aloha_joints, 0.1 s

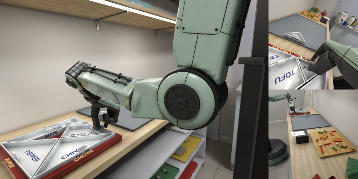R joints 51 2 98 -35 -90 98, 276 -429 53, 19 -17 -97, -84 -54 -7, 6, tips 20 38 148, 21 75 150, 8 52 89, -13 48 79. Torso joints 768. Base. Camera 270 207 333, -21 -96 -21, -97 22 -4
[0.894, 0.033, 1.711, -0.602, -1.574, 1.708, 0.05, 0.020, 0.038, 0.148, 0.021, 0.075, 0.150, 0.008, 0.052, 0.089, -0.013, 0.048, 0.079, 0.768, 0.000, 0.000, 0.000]

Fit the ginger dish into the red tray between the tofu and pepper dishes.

[0.894, 0.034, 1.730, -0.602, -1.591, 1.697, 0.09, 0.020, 0.034, 0.149, 0.020, 0.079, 0.150, 0.008, 0.052, 0.090, -0.013, 0.048, 0.079, 0.768, 0.000, 0.000, 0.000]
